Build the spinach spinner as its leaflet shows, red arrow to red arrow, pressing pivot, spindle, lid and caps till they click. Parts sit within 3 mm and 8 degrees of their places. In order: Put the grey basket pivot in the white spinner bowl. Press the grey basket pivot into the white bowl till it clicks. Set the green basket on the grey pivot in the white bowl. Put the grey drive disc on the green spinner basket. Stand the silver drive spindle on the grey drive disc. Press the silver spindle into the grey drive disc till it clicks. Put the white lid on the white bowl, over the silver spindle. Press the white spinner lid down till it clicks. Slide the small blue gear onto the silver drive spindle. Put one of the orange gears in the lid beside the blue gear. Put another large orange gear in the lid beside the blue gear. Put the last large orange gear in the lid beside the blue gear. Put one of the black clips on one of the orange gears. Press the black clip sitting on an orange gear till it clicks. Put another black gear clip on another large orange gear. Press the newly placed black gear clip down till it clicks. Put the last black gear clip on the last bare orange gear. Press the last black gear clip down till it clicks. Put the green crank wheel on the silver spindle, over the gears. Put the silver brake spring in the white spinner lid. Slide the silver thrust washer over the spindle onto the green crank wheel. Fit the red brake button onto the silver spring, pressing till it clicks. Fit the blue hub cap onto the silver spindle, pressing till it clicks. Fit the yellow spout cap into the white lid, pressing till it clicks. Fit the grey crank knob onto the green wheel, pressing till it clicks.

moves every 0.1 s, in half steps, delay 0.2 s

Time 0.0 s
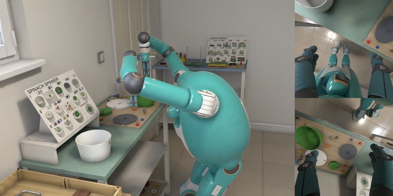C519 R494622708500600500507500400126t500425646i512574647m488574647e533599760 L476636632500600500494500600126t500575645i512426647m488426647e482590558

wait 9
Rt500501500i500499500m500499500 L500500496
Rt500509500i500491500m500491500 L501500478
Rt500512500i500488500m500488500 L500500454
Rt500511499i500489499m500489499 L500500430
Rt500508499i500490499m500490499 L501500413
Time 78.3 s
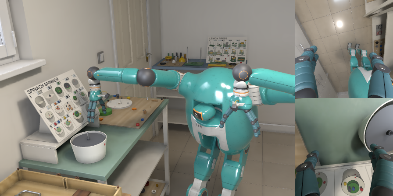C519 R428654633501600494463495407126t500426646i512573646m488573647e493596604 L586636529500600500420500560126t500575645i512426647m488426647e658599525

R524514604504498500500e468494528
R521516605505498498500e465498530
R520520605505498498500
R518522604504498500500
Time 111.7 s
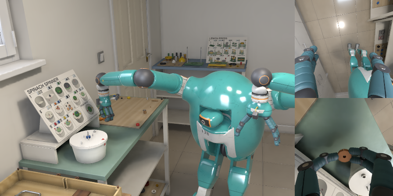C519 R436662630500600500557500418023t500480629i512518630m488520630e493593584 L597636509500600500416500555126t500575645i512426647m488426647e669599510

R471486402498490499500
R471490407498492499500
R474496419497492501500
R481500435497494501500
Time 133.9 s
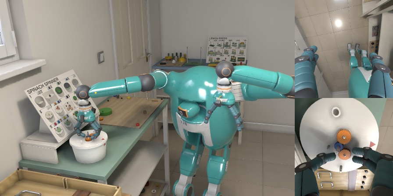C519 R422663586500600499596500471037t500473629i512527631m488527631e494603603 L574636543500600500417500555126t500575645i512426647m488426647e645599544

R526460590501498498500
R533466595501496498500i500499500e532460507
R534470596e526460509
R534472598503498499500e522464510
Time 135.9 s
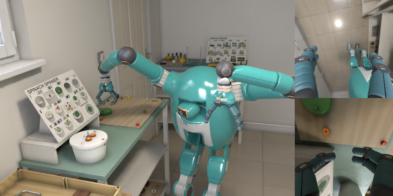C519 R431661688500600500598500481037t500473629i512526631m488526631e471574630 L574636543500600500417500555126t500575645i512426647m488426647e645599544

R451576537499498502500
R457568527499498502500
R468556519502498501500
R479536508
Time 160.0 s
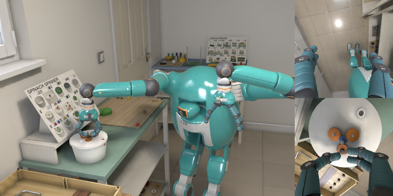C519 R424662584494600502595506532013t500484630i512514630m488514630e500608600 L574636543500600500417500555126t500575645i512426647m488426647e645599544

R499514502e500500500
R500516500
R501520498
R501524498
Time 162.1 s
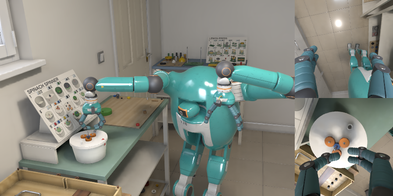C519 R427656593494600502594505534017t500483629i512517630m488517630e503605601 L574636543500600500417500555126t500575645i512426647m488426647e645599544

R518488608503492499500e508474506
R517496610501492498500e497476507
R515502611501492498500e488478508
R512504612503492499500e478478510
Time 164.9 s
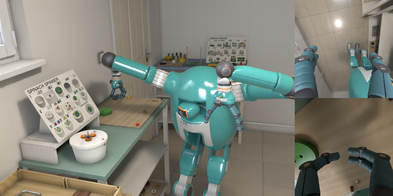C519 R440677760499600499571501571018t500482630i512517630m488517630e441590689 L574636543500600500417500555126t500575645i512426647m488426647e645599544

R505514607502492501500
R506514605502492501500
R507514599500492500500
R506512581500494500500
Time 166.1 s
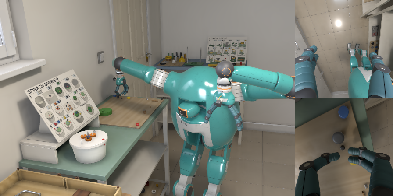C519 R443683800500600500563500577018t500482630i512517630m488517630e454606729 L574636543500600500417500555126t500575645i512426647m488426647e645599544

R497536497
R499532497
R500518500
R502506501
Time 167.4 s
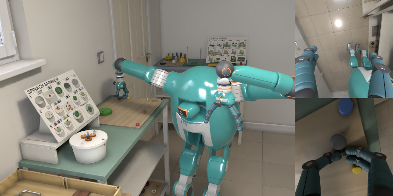C519 R442691800500600500563500577008t500487629i512512631m488510630e455608731 L574636543500600500417500555126t500575645i512426647m488426647e645599544

Rt500501500i500499500m500500499
Rt500504499i500496499m500499499
Rt500506498i500495498m500498498
hold
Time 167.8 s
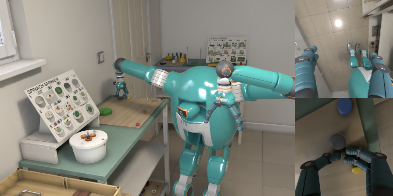C519 R443691800500600500563500577007t500485629i512512631m488506630e455608731 L574636543500600500417500555126t500575645i512426647m488426647e645599544

Ri500495498
Ri500494498
Rm500499500
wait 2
R499490488500498500500
R499478473500496500500
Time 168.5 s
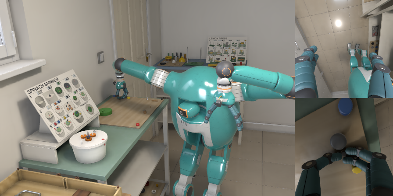C519 R442691799500600500563500577003t500487629i512512631m488504628e455608731 L574636543500600500417500555126t500575645i512426647m488426647e645599544

R498468451500494500500
R499464428500492500500
R498466410500492500500
R497472398499490497500
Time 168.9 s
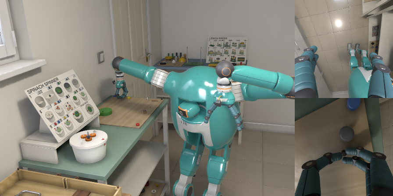C519 R442687794500600500561500579003t500488629i512512631m488504628e451604724 L574636544500600500417500555126t500575645i512426647m488426647e645599544

R496476395499490497500t500505498i500493497m500499500
R496478394498490499500
R496480394498490499500
R496482394498490499500
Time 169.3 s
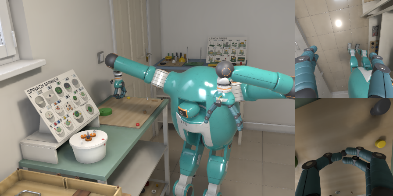C519 R442681772500600501555499583003t500488629i512512631m488503628e443594703 L574636543500600500417501555126t500575645i512426647m488426647e645599544

R495482393498490499500
R495482393498490499500
R496484395499488497500
R496484395499488497500e523482399
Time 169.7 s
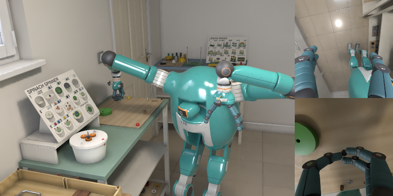C519 R441677752499600500550500587002t500488629i512512632m488503628e442587681 L574636543500600500417501555126t500575645i512426647m488426647e645599544

R495484393498490499500
R495484393498490499500
R495484393498490499500
R494484395498490499500
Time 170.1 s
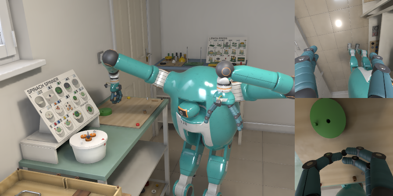C519 R440673725500600501541499591002t500488629i512512632m488503628e448582659 L574636543500600500417501555126t500575645i512426647m488426647e645599544

R492484394497490501500
R492486394497490501500i500492496
R492486394500490500500
R490486393500490500500
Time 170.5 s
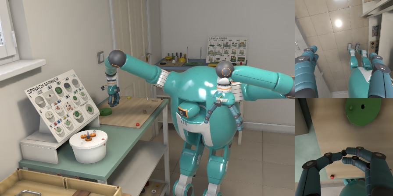C519 R439669702500600500534500594002t500488629i512512632m488503628e460579638 L574636543500600500417501555126t500575645i512426647m488426647e645599544

R490484393498490499500
R490484393497490501500
R488486392497488501500
R486486393498488499500
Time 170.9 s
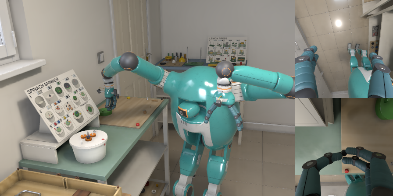C519 R438666678500600501527499596002t500488629i512512632m488503628e476580621 L574636543500600500417501555126t500575645i512426647m488426647e645599544

R486486393498490499500
R484486392497490501500
R484486392499490502500
R484488392498490499500
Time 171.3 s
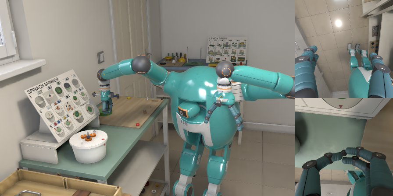C519 R435663655501600500518500598002t500488629i512512632m488503628e491583612 L574636543500600500417500555126t500575645i512426647m488426647e645599544

R483488394498490499500
R483490394497490501500
R484490392497490501500
R486490393497490501500
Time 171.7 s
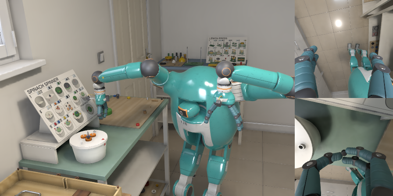C519 R433660634501600500512499599002t500488629i512512632m488503628e500587607 L574636543500600500417500555126t500575645i512426647m488426647e645599544

R484494397497490501500
R485498404500490500500
R489502421500492500500
R493504442497494501500e492508499
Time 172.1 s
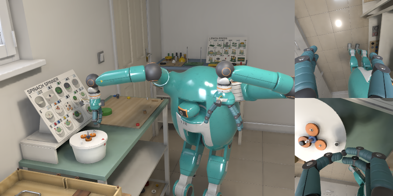C519 R430658611500600500504500600002t500488629i512512632m488503628e502592605 L574636543500600500417500555126t500575645i512426647m488426647e645599544

R496502470e493500501
Re499496502
hold
hold
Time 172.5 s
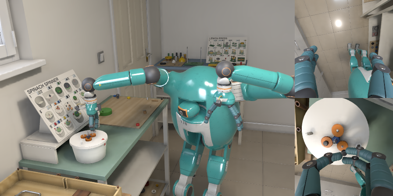C519 R427659595500600500499500600002t500488629i512512632m488503628e500594604 L574636543500600500417500555126t500575645i512426647m488426647e645599544

hold
hold
hold
hold
hold
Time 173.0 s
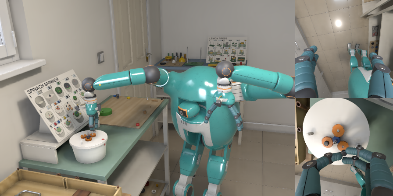C519 R427659595500600500499500600002t500488629i512512632m488503628e500594604 L574636543500600500417500555126t500575645i512426647m488426647e645599544

R495508498t500504498i500491495
R493516495
R495516496
R499512497
R501512498
R500512500
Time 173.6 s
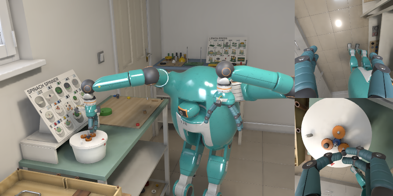C519 R427661595500600500499500600002t500488630i512512632m488503628e499595604 L574636543500600500417500555126t500575645i512426647m488426647e645599544

R500512500
R500512500
R500508500
hold
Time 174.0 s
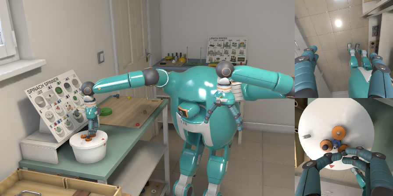C519 R426664594500600500499500600002t500488630i512512632m488503628e499596603 L574636543500600500417500555126t500575645i512426647m488426647e645599544

hold
Rt500503499i500494497
Rt500501500i500498499
Rt500499500i500501500m500501500
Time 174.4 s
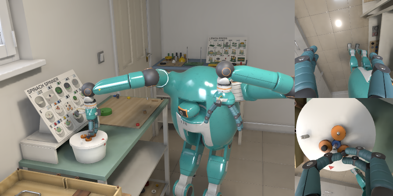C519 R426665595500600500499500600002t500488629i512511631m488503628e499597603 L574636543500600500417500555126t500575645i512426647m488426647e645599544

Rt500498500i500502500m500502500
Rt500497500i500503500m500504500
Rt500496499i500504499m500504500
Ri500503499
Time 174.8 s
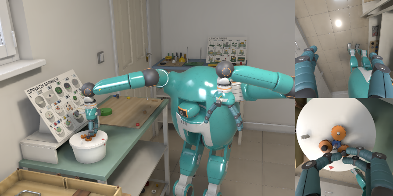C519 R426665594500600500499500600005t500487630i512513632m488504628e499597603 L574636543500600500417500555126t500575645i512426647m488426647e645599544

Rt500499500i500501500m500507501
Ri500499500m500507502
Rt500501501
Rt500501500
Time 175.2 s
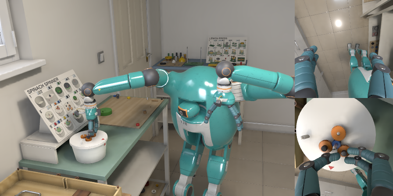C519 R426665594500600500499500600012t500483629i512516631m488510629e499597603 L574636543500600500417500555126t500575645i512426647m488426647e645599544

hold
hold
R499488502
R497478507
R494482519
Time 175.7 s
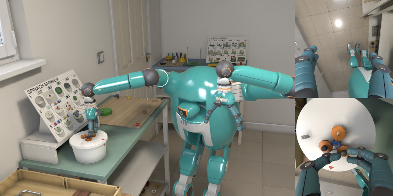C519 R426665594500600500499500600013t500484629i512514631m488513630e499597603 L574636543500600500417500555126t500575645i512426647m488426647e645599544

R492496527
R494506519
R498510505
R500514500
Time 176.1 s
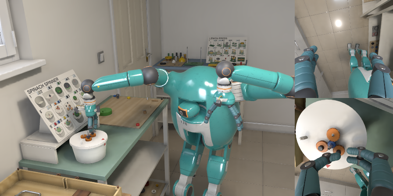C519 R425662599500600500499500600013t500484629i512514631m488513630e498595604 L574636544500600500417500555126t500575645i512426647m488426647e645599544

R500516500
R500520500
R499524502
R501524503503500499500t500498504
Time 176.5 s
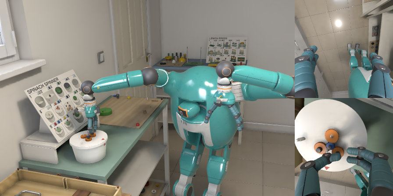C519 R425664598500600499499501600011t500486627i512514631m488513630e498596604 L574636543500600500417500555126t500575645i512426647m488426647e645599544

R500524504
Rt500496507
R500520504
R500508504t500495508
R500494504
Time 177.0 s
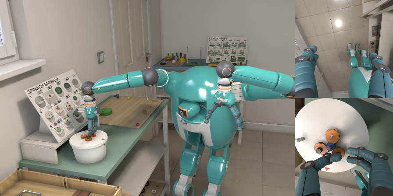C519 R425664598499600499498501600010t500487625i512514631m488513630e498596604 L574636543500600500417500555126t500575645i512426647m488426647e645599544

R501478503t500495508
R500466500
R500472500t500499500
Rt500502496
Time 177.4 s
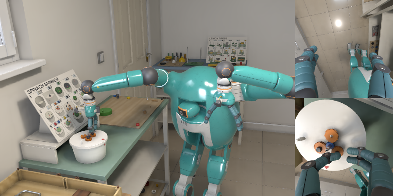C519 R425662599500600500499500600014t500483632i512514631m488513630e498595604 L573636544500600500417500555126t500575645i512426647m488426647e645599544

Rt500503496
Rt500502497
hold
hold
hold
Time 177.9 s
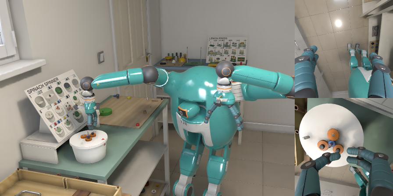C519 R425658599500600500499500600013t500485630i512514631m488513630e498594605 L574636543500600500417500555126t500575645i512426647m488426647e645599544

R501502498
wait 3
R507502525500508500500t500497500i500503500m500504501
R512504551500518500500
R519506572500528500500i500502500m500503500
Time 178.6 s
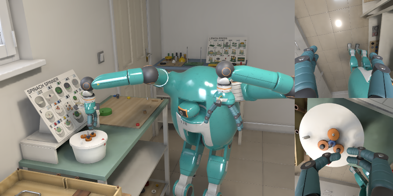C519 R425658599500600500499500600013t500485630i512514631m488513630e498594605 L574636543500600500417500555126t500575645i512426647m488426647e645599544

R521508586500534500500e512486503
R523508593500536500500e507484505
R522508595501536498500e500488504
R522510595501536498500e494492504
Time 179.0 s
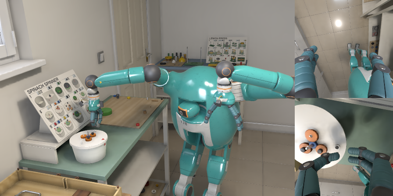C519 R429660613500600500518500598018t500482630i512517631m488517631e501592605 L574636543500600500417500555126t500575645i512426647m488426647e645599544

R522512595503536499500e484494506
R521512597503536499500
R522510595502536501500
R522512595502536501500
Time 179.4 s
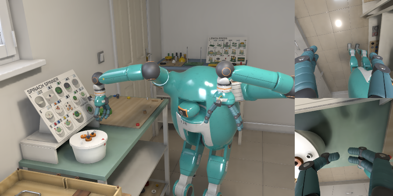C519 R433661631500600499541501591018t500482630i512517631m488517630e500589606 L574636543500600500417500555126t500575645i512426647m488426647e645599544

R522514595501536498500
R519512596501536498500
R520512594503536499500
R523514593503536499500
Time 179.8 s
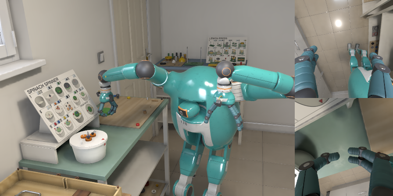C519 R437664652500600500564500577018t500482630i512517631m488517630e492588609 L574636543500600500417500555126t500575645i512426647m488426647e645599544

R524514594502536501500e434494536
R524514594500536500500e431492544
R527516593500536500500e426498548
R529516593503536499500e428502556
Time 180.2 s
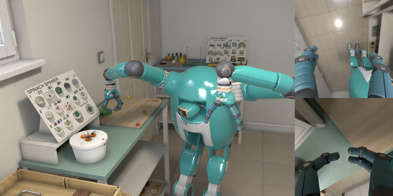C519 R442667675500600500585500553018t500482630i512517631m488517630e479587615 L574636543500600500417500555126t500575645i512426647m488426647e645599544

R532516591503536499500e428506560
R535514590502536501500e430508570
R538514589500536500500e432506575
R543514586501536498500e437508584
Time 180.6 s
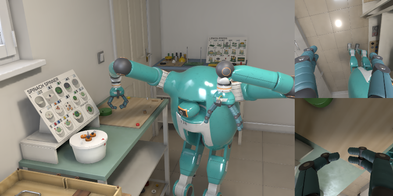C519 R448671696500600500596500528018t500482630i512517631m488517630e463587628 L574636543500600500417500555126t500575645i512426647m488426647e645599544

R548514584503538499500e445508590
R552512582502536501500e451508592
R552512580500536500500e457508599
R556510577501536498500e466512603
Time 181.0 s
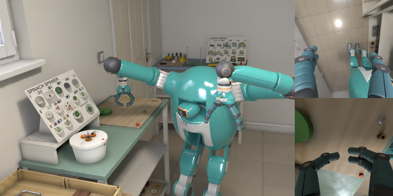C519 R457674715500600500600500500018t500482630i512517631m488517630e449588646 L574636544500600500417500555126t500575645i512426647m488426647e645599544

R558510576501536498500
R561508575502536501500
R564508574502536501500
R565508572503536499500
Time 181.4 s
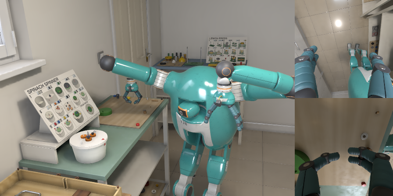C519 R469676732500600499596499473018t500482630i512517631m488517630e441591669 L574636543500600500417500555126t500575645i512426647m488426647e645599544

R565508570501536498500
R565506570500536500500
R567506571502536501500
R568506569502536501500
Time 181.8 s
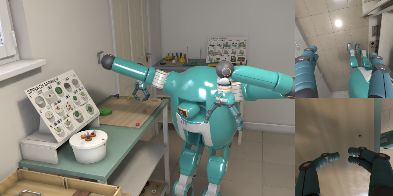C519 R483678748500600500585500447018t500482630i512517631m488517630e440594693 L574636543500600500417500555126t500575645i512426647m488426647e645599544

R566506568500536500500
R566506568501536498500
R568508569503536499500
R567510566502536501500
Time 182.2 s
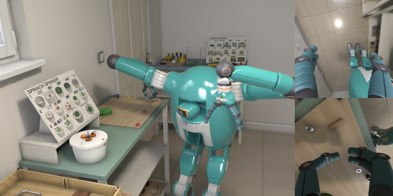C519 R497679764500600499567500426018t500482630i512517631m488517630e447599715 L574636543500600500417500555126t500575645i512426647m488426647e645599544

R562512562502534501500
R553512554503528499500
R540512539503522499500
R522506520
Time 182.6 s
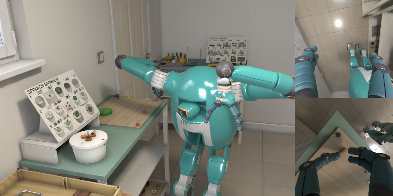C519 R512682779500600499545499411018t500482630i512517631m488517630e458604733 L574636544500600500417500555126t500575645i512426647m488426647e645599544

R506502507500504500500
hold
hold
R495518498
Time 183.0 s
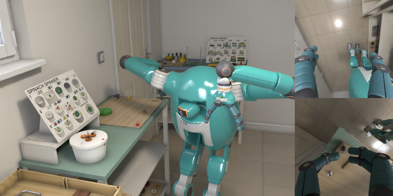C519 R517683784500600500535500407018t500482630i512517631m488517630e463606738 L574636543500600500417500555126t500575645i512426647m488426647e645599544

R493536497
R495540498
R499536497
R500520500
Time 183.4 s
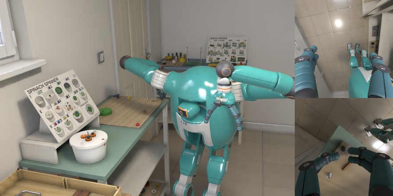C519 R516687784500600500535500406018t500482630i512517631m488517630e462607738 L574636543500600500417500555126t500575645i512426647m488426647e645599544

R500506500
Rt500505500i500496500m500496500
Rt500506500i500495500
Ri500495500m500495500
